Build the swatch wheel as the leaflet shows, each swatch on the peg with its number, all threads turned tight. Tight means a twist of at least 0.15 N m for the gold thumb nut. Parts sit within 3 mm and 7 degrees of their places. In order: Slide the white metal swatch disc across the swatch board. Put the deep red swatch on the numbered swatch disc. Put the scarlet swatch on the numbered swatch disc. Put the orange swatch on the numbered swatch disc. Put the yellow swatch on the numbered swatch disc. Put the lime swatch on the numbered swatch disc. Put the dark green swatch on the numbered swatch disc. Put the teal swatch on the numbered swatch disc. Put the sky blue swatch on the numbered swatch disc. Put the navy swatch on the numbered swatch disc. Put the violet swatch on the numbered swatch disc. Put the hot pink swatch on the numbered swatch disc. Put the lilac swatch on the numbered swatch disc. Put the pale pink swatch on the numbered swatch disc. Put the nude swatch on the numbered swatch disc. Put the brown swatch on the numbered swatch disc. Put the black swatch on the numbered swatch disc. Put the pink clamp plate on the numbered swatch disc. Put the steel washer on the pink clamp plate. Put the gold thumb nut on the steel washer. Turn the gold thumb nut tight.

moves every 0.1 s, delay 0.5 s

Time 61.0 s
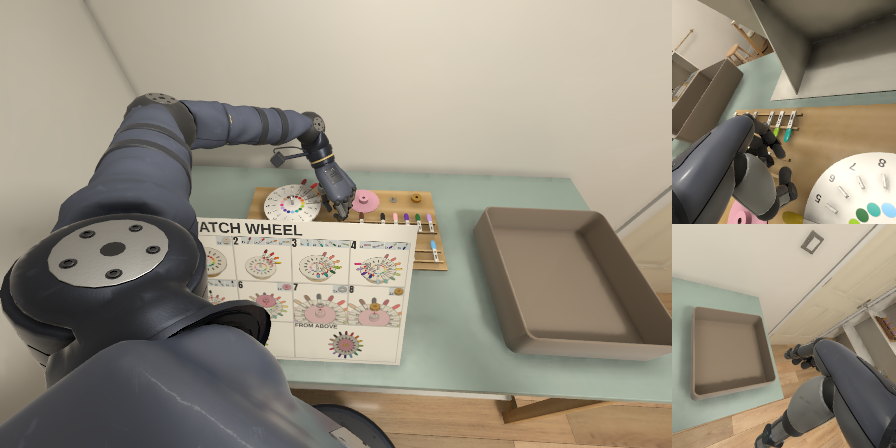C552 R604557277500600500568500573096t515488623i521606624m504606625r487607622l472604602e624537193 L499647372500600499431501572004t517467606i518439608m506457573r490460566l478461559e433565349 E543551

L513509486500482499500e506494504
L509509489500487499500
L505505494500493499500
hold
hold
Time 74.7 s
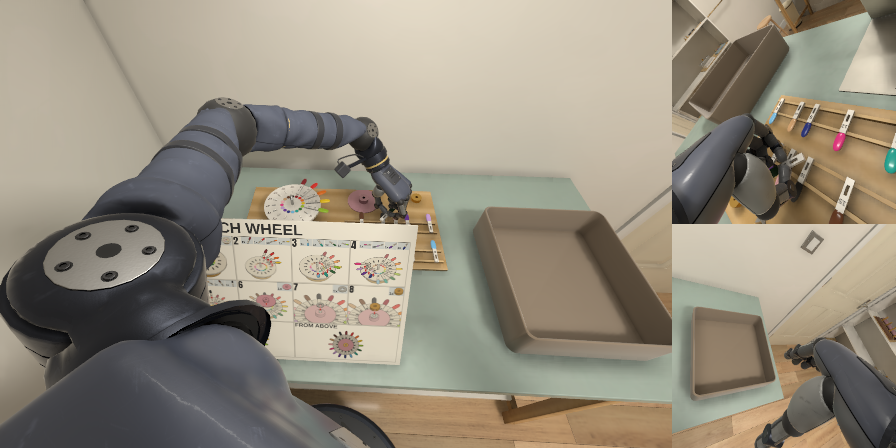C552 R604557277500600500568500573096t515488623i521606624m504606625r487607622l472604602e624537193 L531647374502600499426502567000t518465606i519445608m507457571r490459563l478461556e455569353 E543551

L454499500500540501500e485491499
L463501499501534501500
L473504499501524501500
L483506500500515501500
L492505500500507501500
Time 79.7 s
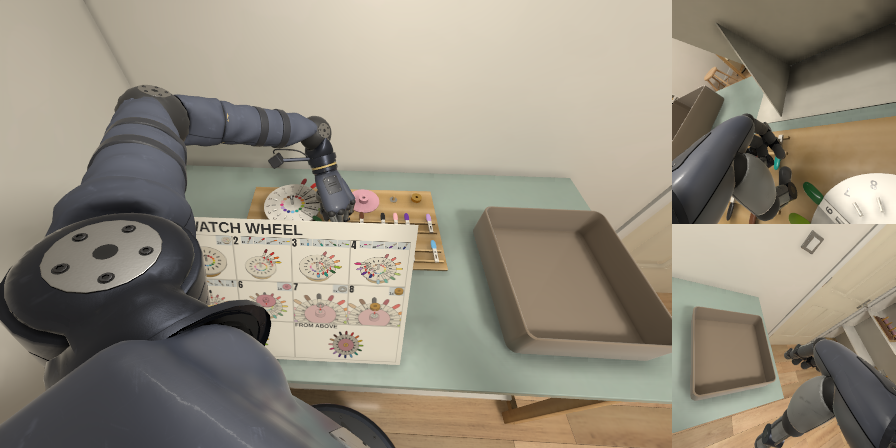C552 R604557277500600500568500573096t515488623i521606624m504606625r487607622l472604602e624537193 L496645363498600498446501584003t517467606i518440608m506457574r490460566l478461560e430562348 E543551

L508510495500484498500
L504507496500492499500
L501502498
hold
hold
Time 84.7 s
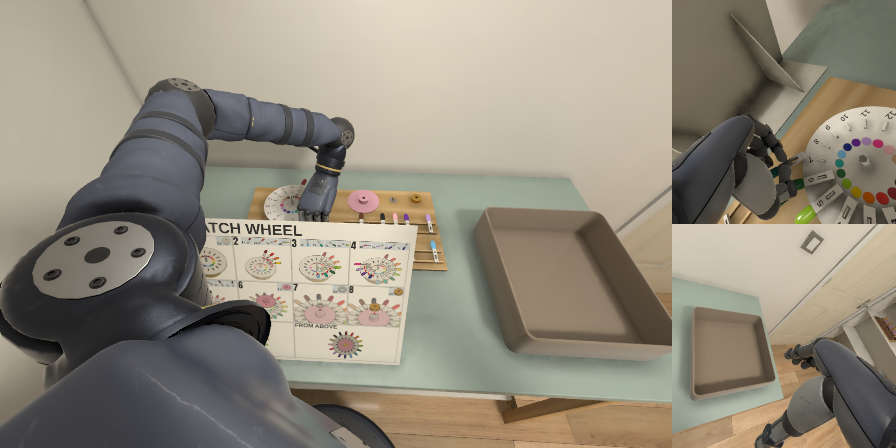C552 R604557277500600500568500573096t515488623i521606624m504606625r487607622l472604602e624537193 L484644366497600500543501590000t518464607i519445608m506457570r490459563l479461556e441561352 E543551

hold
hold
hold
L502501499501502500500
L503502498501504500500
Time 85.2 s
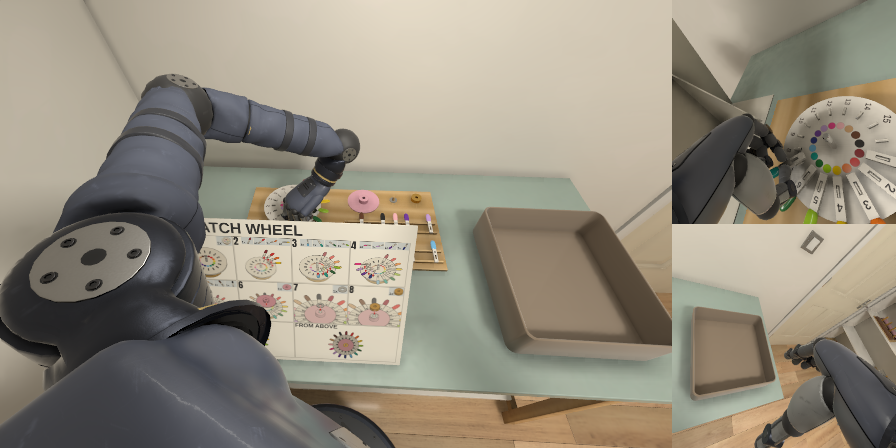C552 R604557277500600500568500573096t515488623i521606624m504606625r487607622l472604602e624537193 L477645370498600503586501552000t518464607i519445608m506457570r490459563l479461556e440560352 E543551

L502503498
hold
L499502500
hold
L498501499
hold
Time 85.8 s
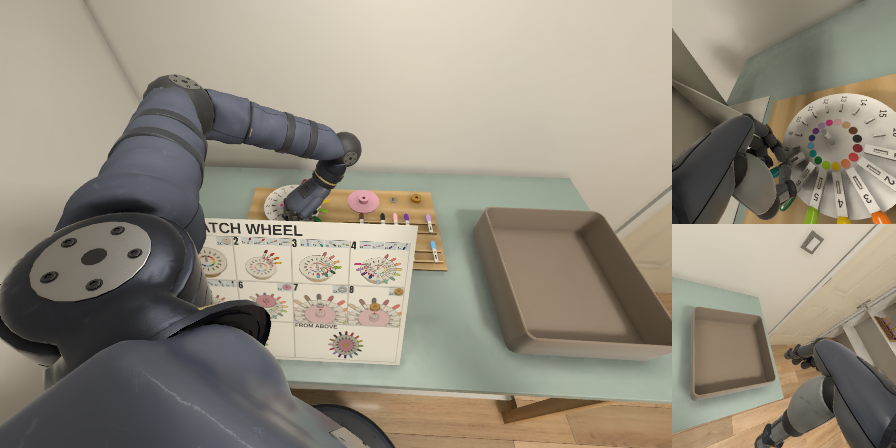C552 R604557277500600500568500573096t515488623i521606624m504606625r487607622l472604602e624537193 L478646370497600503588501548000t518464607i519445608m506457570r490459563l479461556e441560352 E543551

L500501500
L501501501
L501501501
L501500501
L500500501
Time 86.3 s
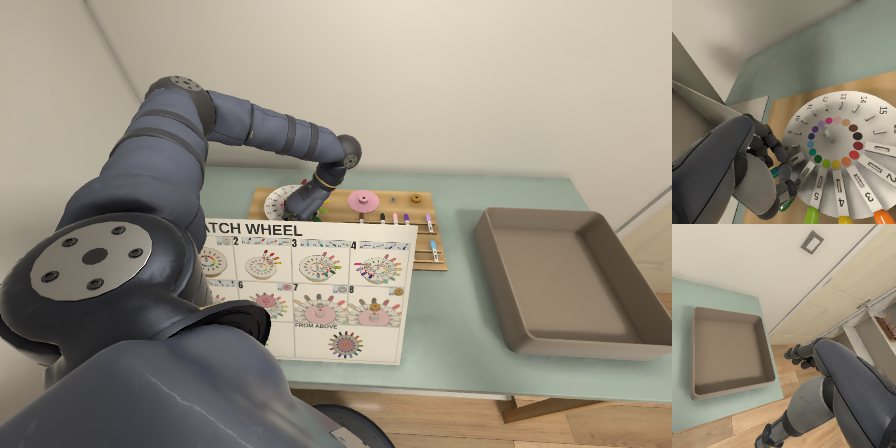C552 R604557277500600500568500573096t515488623i521606624m504606625r487607622l472604602e624537193 L477647369497600504588501548000t518465607i519445608m506457570r490459563l479461556e441560352 E543551

L499501500
L498501501
hold
hold
hold
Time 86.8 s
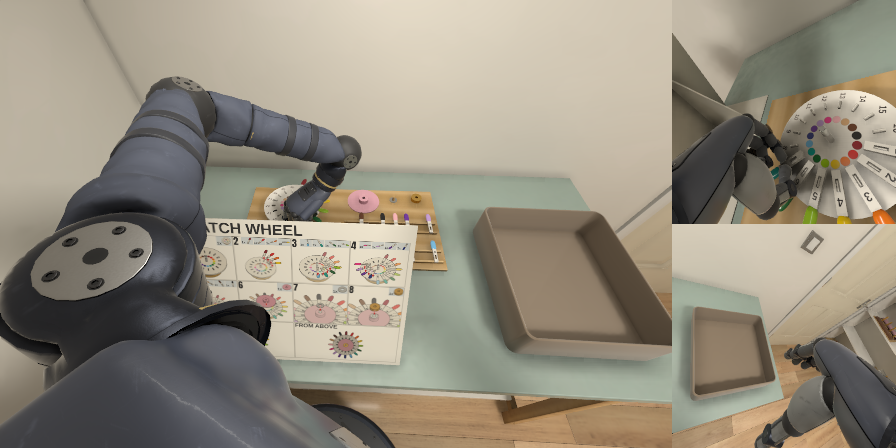C552 R604557277500600500568500573096t515488623i521606624m504606625r487607622l472604602e624537193 L477648370497600503588501548000t518464607i519445608m506457570r490459563l479461556e441561352 E543551

L500498500
L500496500
L501494499
L502493498
L502496499
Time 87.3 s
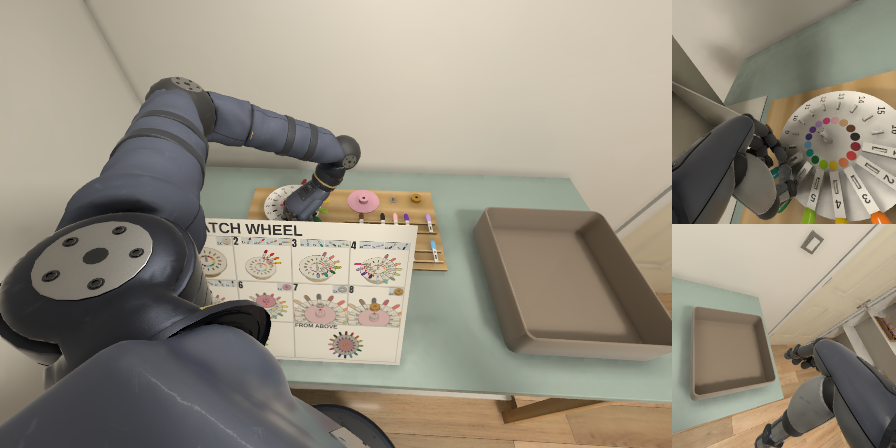C552 R604557277500600500568500573096t515488623i521606624m504606625r487607622l472604602e624537193 L477648370497600504588501548000t518464606i519445608m506457570r490459563l479461556e441561352 E543551

L501499500
hold
hold
L500502500500501500500
L500504500500502500500
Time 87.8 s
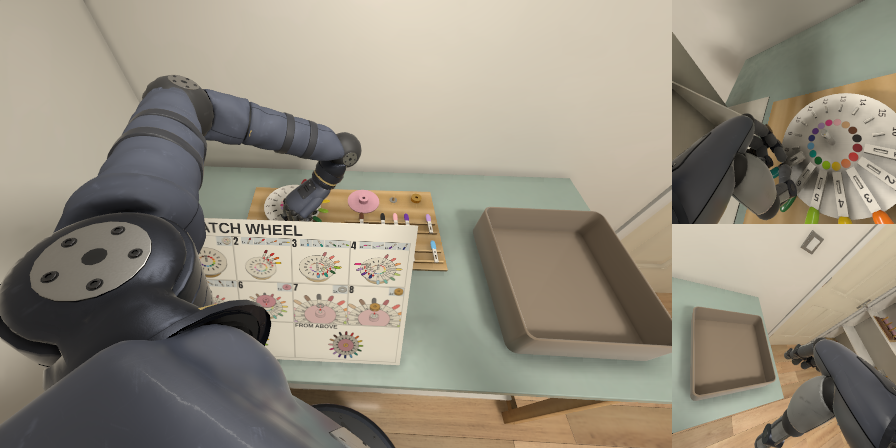C552 R604557277500600500568500573096t515488623i521606624m504606625r487607622l472604602e624537193 L477646370497600504588501548000t518464606i519445608m506457570r490459563l479461556e440560352 E543551

L500504500
L500503499
L499502499
L498501499
hold
L499501499
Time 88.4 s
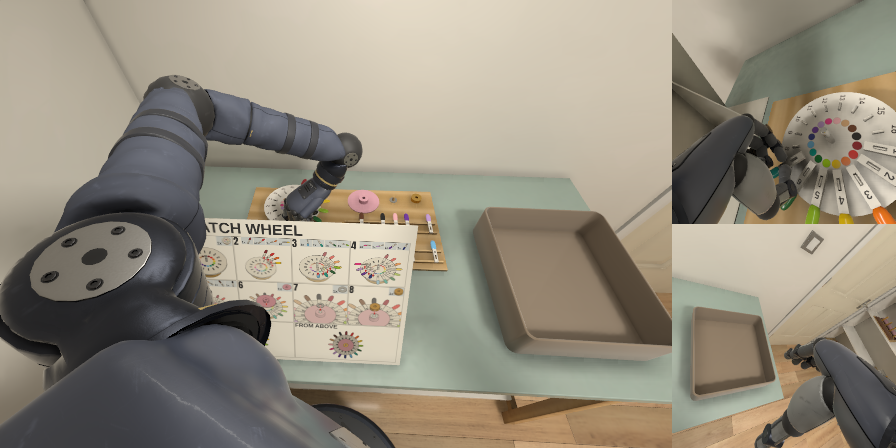C552 R604557277500600500568500573096t515488623i521606624m504606625r487607622l472604602e624537193 L478646370497600504588501547000t518464606i519445608m506457570r490459563l479461556e441560352 E543551

L500501500
L501501501
hold
L501500501
L500500501
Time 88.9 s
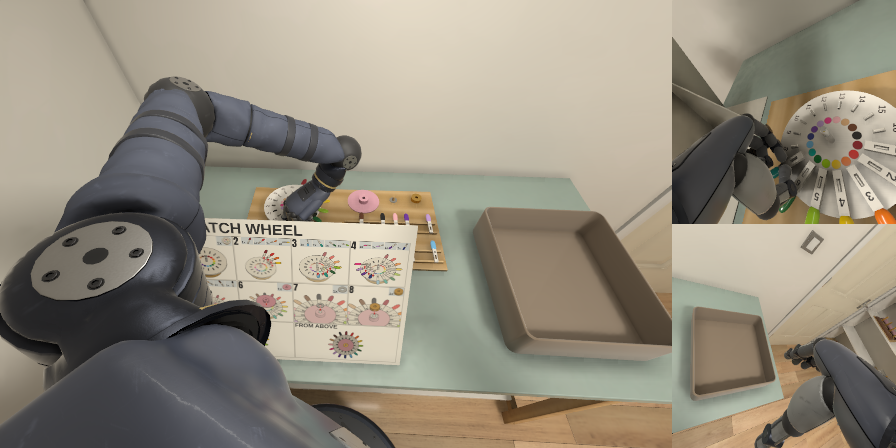C552 R604557277500600500568500573096t515488623i521606624m504606625r487607622l472604602e624537193 L477647369497600504589501546000t518464606i519445608m506457570r490459563l479461556e441561352 E543551

L499501500
L498501500
L498501501
hold
hold
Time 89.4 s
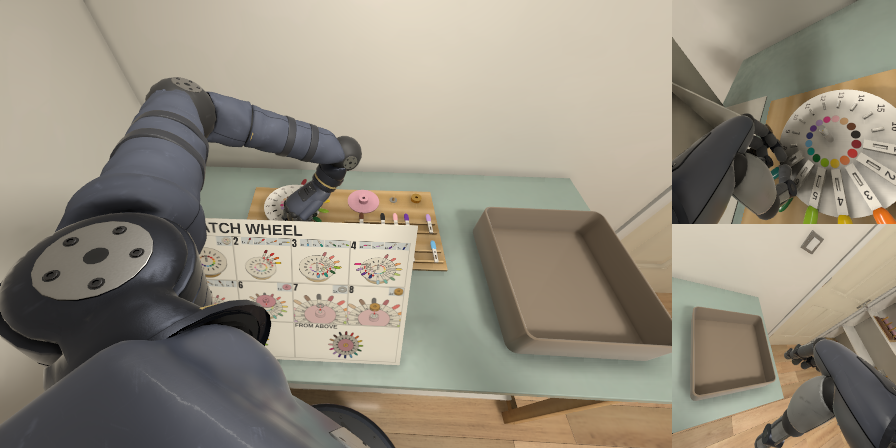C552 R604557277500600500568500573096t515488623i521606624m504606625r487607622l472604602e624537193 L477648370497600504589501546000t518464606i519444608m506457570r490459563l479461556e441561352 E543551

hold
Lt499499499
Lt500501500i500501500
Lt500502500i500498500
Lt500503501i499497500
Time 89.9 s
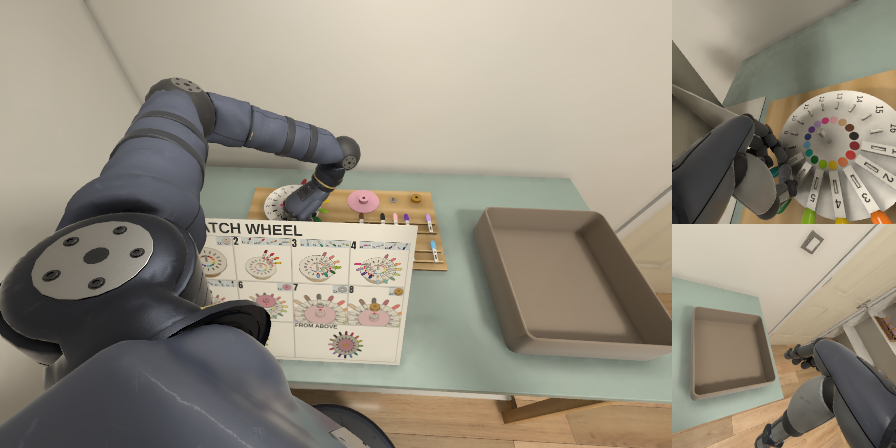C552 R604557277500600500568500573096t515488623i521606624m504606625r487607622l472604602e624537193 L477648370497600504589501547000t518464606i519444608m506457570r490459563l479461556e441561352 E543551

Lt500502500i499495500m500500501r500500501l500500501
Lm500500502r500500502l500500502
hold
Li500499500m500500502r500500502l500500502
L502497500500498500500m500500502
L504492500500495500500r500501501
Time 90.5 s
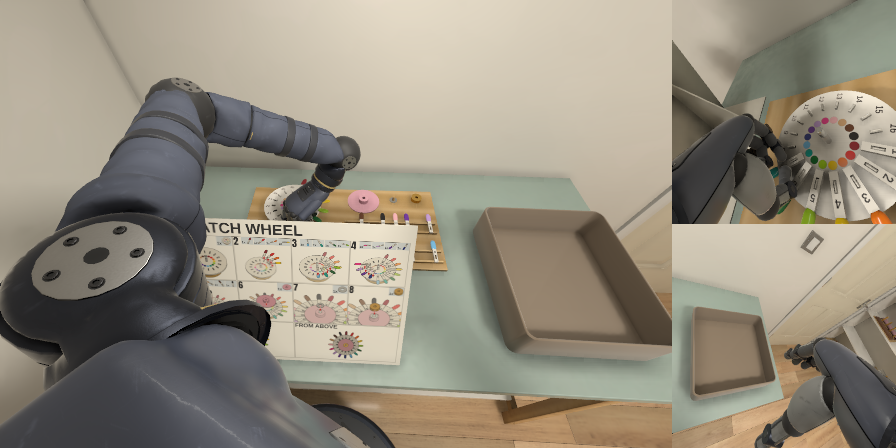C552 R604557277500600500568500573096t515488623i521606624m504606625r487607622l472604602e624537193 L477648370497600504589501546001t518466606i519443608m506457570r490459563l479461556e441561352 E543551

L513491499499486500500e510496503
L526496497499474499500
L540500494499464499500
L550502491498456498500
L556503489498451497500
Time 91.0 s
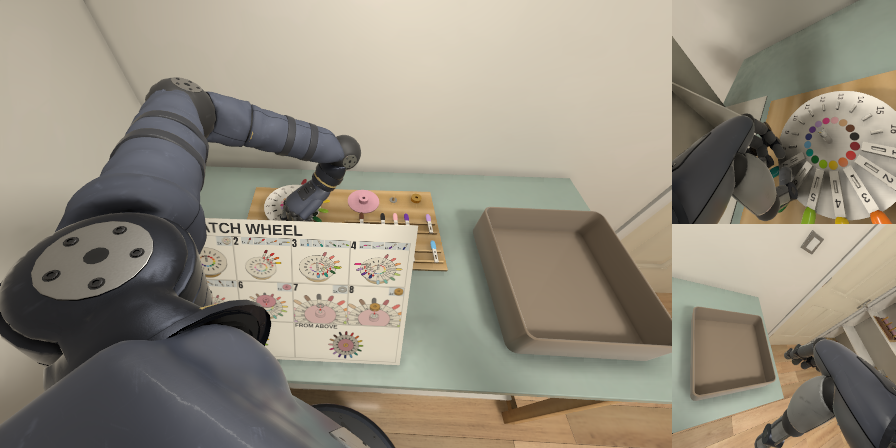C552 R604557277500600500568500573096t515488623i521606624m504606625r487607622l472604602e624537193 L477647370497600503587501548004t518467606i518439608m506457573r490459565l479461559e441561352 E543551

L557504488499450497500e512510499
L557504488500450496500e504506499
L558504488500449496500e499505499
L558504487501449496500e495504499
L558504486502449496500e493502499
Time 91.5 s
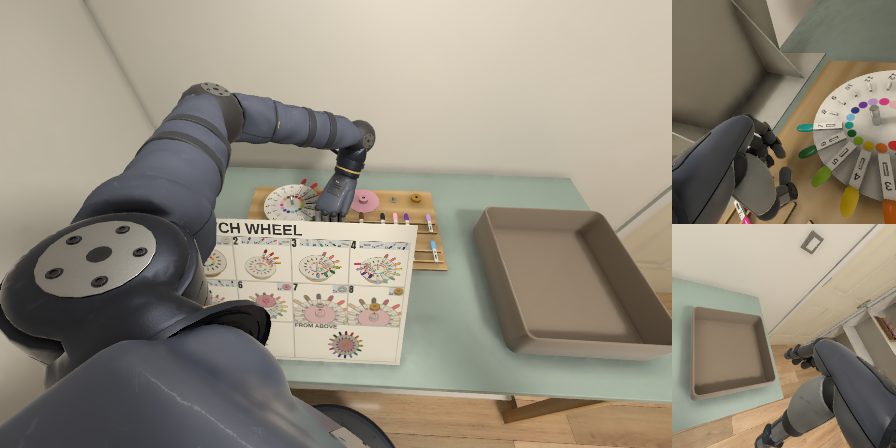C552 R604557277500600500568500573096t515488623i521606624m504606625r487607622l472604602e624537192 L497646367498600500542501591004t518467606i518439608m506457574r490460566l479461559e450564353 E543551

L553504487502453496500e497499500
L544504489502460497500e505492502
L539504490503465497500e512487503
L531503492503472498500e517484503
L520501494502482498500e518483503
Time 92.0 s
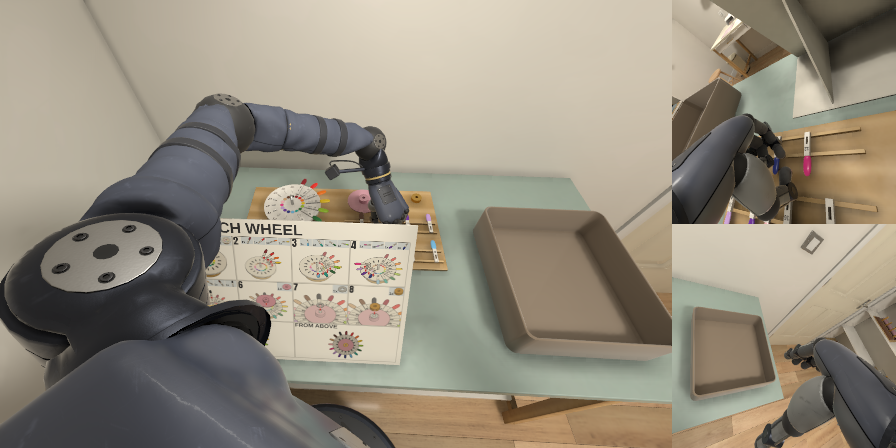C552 R604557277500600500568500573096t515488623i521606624m504606625r487607622l472604602e624537193 L530648360503600501448501586004t518467606i518439608m506457574r490460566l479461559e454568353 E543551

L513501496501488498500e517484502
L510501497501490499500e518485501
L510501496501490500500e524480500
L510502494500491500500e520485498
L511501493500491500500e501512499
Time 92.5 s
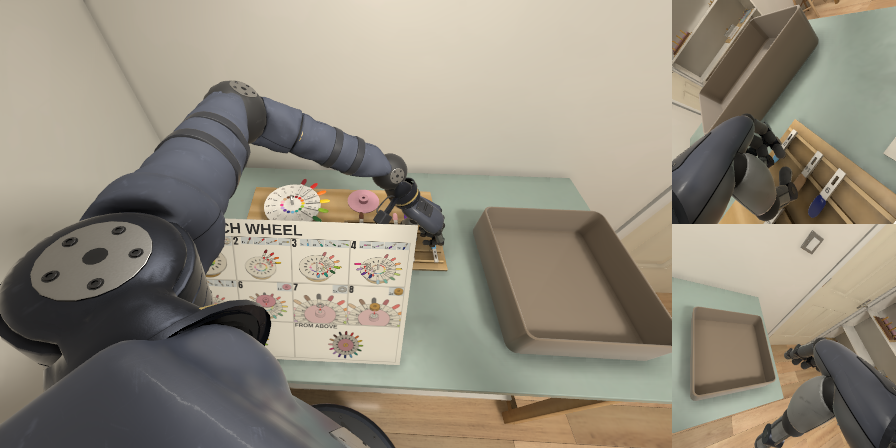C552 R604557277500600500568500573096t515488623i521606624m504606625r487607622l472604602e624537193 L551651355503600507406501535004t518467606i518439608m506457574r490460566l479461559e460563354 E543551

L510503498501489500500e488533498
L507507502502486500500e490533497
L507504502502488499500e497518498
L504503499
hold
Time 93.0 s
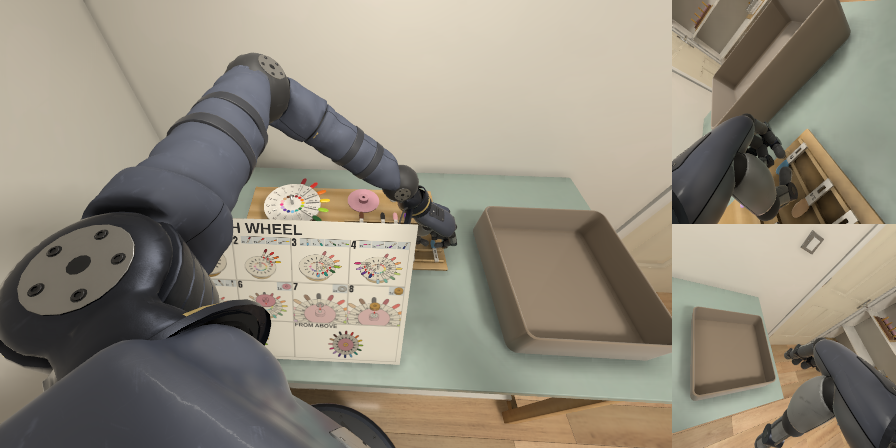C552 R604557277500600500568500573096t515488623i521606624m504606625r487607622l472604602e624537193 L557651353503600509402501519004t518467606i518439608m506457574r490460566l479461559e470554354 E543551

hold
hold
L499505501498500500500
L500510501497500499500
L500510500
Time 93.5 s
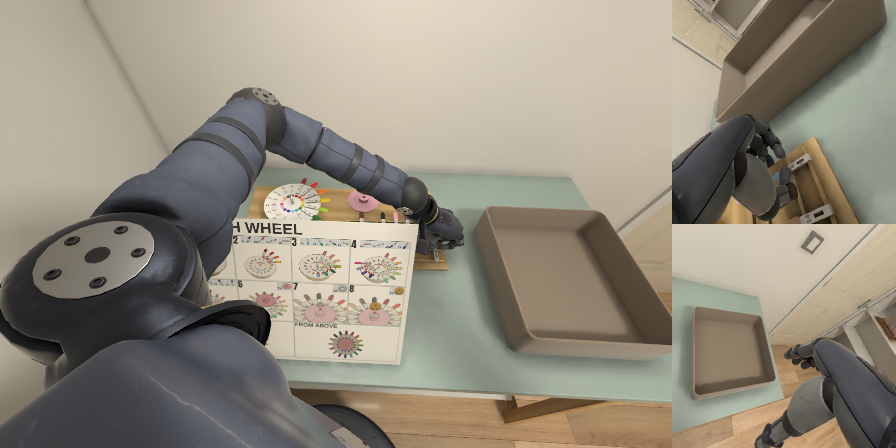C552 R604557277500600500568500573096t515488623i521606624m504606625r487607622l472604602e624537193 L561653352502599511400502500004t518467606i518439608m506457574r490460566l479461559e467565353 E543551

L500508499
L500504499500500500500
hold
hold
Lt500495500i501505500
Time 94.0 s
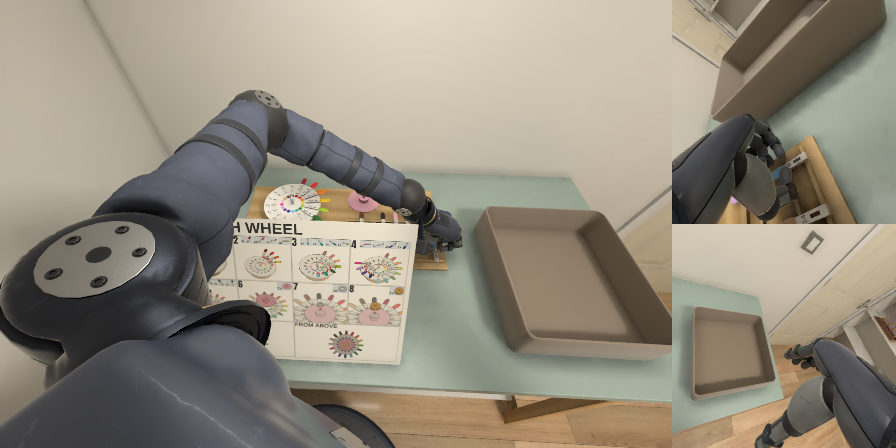C552 R604557277500600500568500573096t515488623i521606624m504606625r487607622l472604602e624537193 L561655352502600508400502500004t518467606i518439608m506457574r490460566l479461559e468566353 E543551

hold
Li501505500
Li500505499
Lt500502499i500502498
Li500502498m500499498r500500498l500500499
Ll500500498
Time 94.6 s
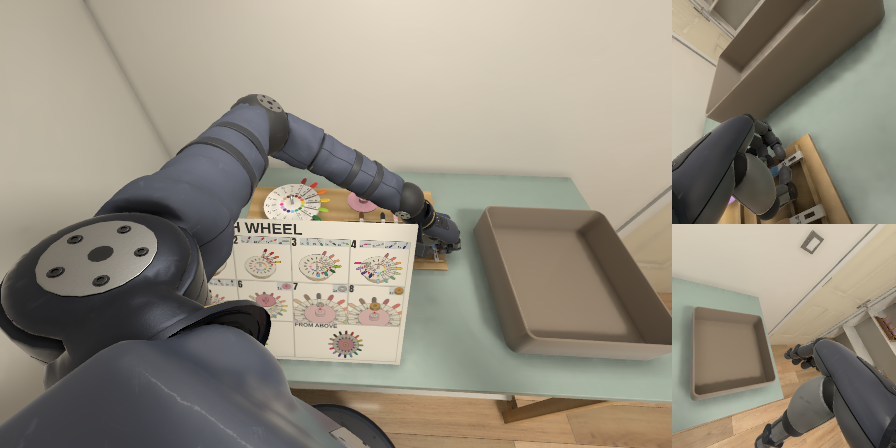C552 R604557277500600500568500573096t515488623i521606624m504606625r487607622l472604602e624537193 L561657352502600508400502500001t518465606i519441608m506457574r490460566l479461559e468568353 E543551

Lt500498499i500502500m500500497r500499498
Lt500498500m500500498r500499498l501500498
L500499500
L500496500
L500492501500499500500
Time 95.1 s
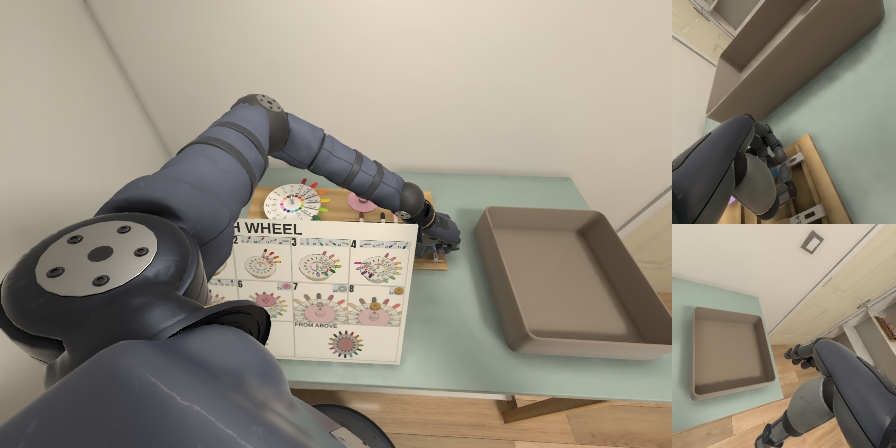C552 R604557277500600500568500573096t515488623i521606624m504606625r487607622l472604602e624537193 L561657352502600508400502500000t517465606i519445607m506457573r490460565l478461559e468568353 E543551

L499491502500497500500
L498494503500495500500
L497496505500492500500
L496496508500489501500
L494494510500486500500
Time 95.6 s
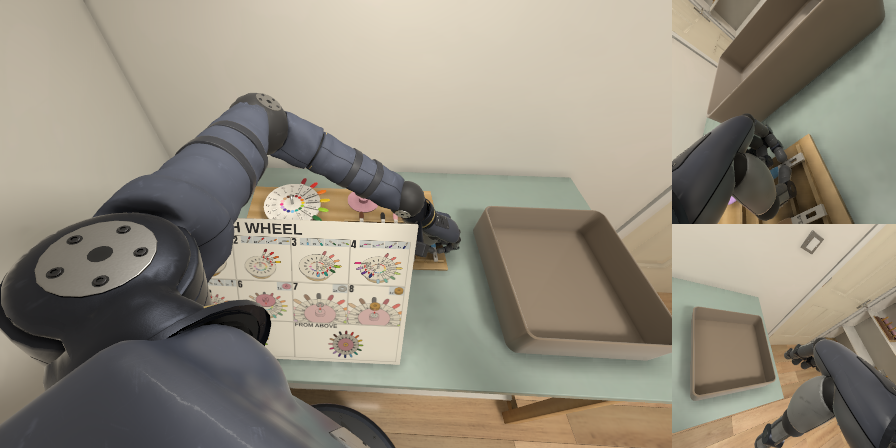C552 R604557277500600500568500573096t515488623i521606624m504606625r487607622l472604602e624537193 L561656352502600508400502500000t517465606i519445608m506456570r490459563l479461556e468567353 E543551

L491494511500484500500
L486494512500481500500
L483492513500477500500
L477491515500472500500e484503498
L471491516500468500500e484501498
